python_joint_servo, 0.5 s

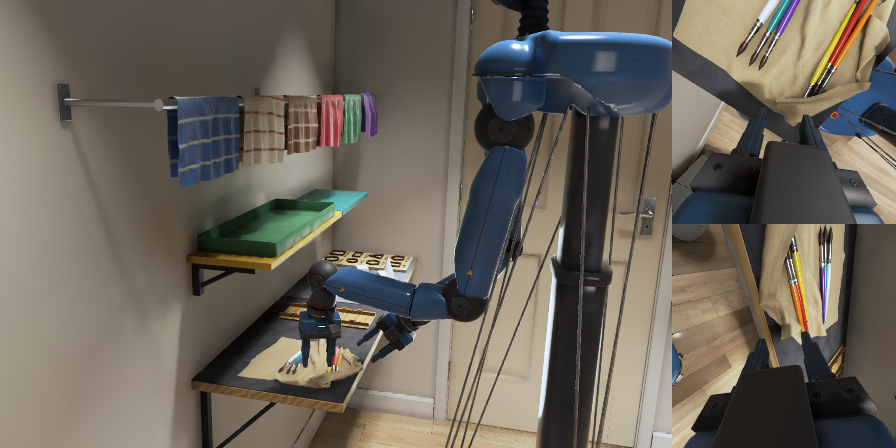R joints -56 -16 96 -45 -59 -16, 379 -18 796, 73 -1 -69, 69 -1 73, 48. L joints -6 3 96 6 -92 -59, 472 151 829, 9 -11 -99, -91 -41 -4, 49. Torso joints 738. Base. Camera 106 1441 1468, 24 -95 -22, -97 -25 2
right.servo_j([-0.973, -0.276, 1.667, -0.788, -1.028, -0.283])
right.gripper.move(0.048)
left.servo_j([-0.109, 0.049, 1.667, 0.099, -1.612, -1.028])
left.gripper.move(0.049)
torso.move(0.738)
base.move(0.000, 0.000, 0.000)

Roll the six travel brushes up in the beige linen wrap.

right.servo_j([-0.970, -0.267, 1.618, -0.825, -0.994, -0.242])
left.servo_j([-0.147, 0.078, 1.620, 0.055, -1.610, -0.650])
left.gripper.move(0.053)
